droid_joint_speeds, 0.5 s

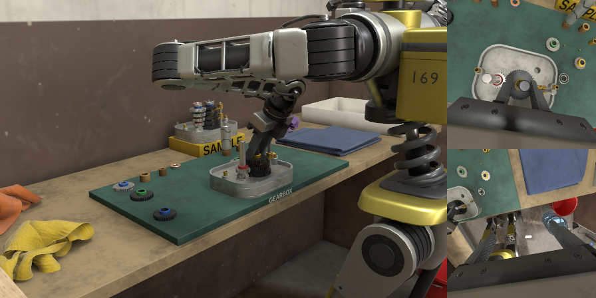R joints 123 72 -87 129 -59 110 -117, 280 -270 1139, 0 0 -100, 0 -100 0, 110. L joints 85 25 -108 133 -135 90 113, 351 62 909, 50 0 -86, 0 -100 0, 34. Torso joints 426. Base. Camera -356 856 1228, 69 -66 -28, -70 -72 -3

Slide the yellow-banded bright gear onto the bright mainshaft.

[-0.01, 0.00, 0.00, 0.00, -0.01, -0.01, 0.00, 0.00, 0.23, 0.01, 0.24, 0.08, 0.38, 0.09, -0.05, 0.71, 0.002, 0.000, 0.000, 0.000]
